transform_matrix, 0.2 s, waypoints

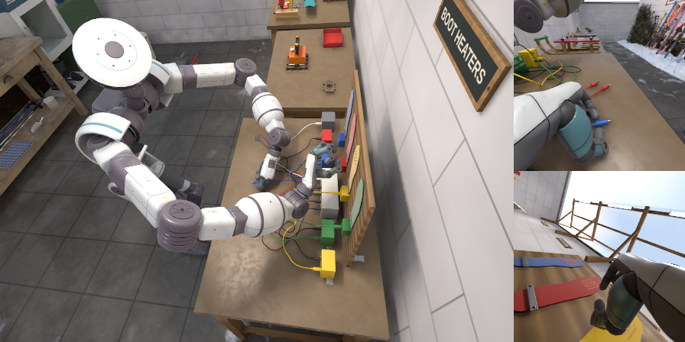R 921 -117 314, 91 38 15, -36 59 73, 11, tips 24 36 134, 26 80 135, 9 55 93. L 563 -37 -1, -49 -8 -87, -17 99 1, 10, tips 25 -36 133, 26 -78 135, 9 -54 93. Base. Camera 802 -835 1127, -17 60 -78, 98 14 -11
right matrix: -0.191 -0.359 0.914 0.921 0.717 0.585 0.380 -0.117 -0.671 0.727 0.145 0.314; gripper: 0.011; thumb: 0.024 0.036 0.134; index: 0.026 0.080 0.135; middle: 0.009 0.055 0.093
left matrix: -0.854 -0.167 -0.493 0.563 -0.147 0.986 -0.078 -0.037 0.499 0.006 -0.867 -0.001; gripper: 0.010; thumb: 0.025 -0.036 0.133; index: 0.026 -0.078 0.135; middle: 0.009 -0.054 0.093
base: 0.000 0.000 0.000

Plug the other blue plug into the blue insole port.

left matrix: -0.854 -0.166 -0.494 0.563 -0.146 0.986 -0.079 -0.037 0.500 0.005 -0.866 -0.004; gripper: 0.004; thumb: 0.024 -0.040 0.133; index: 0.026 -0.073 0.135; middle: 0.009 -0.055 0.093
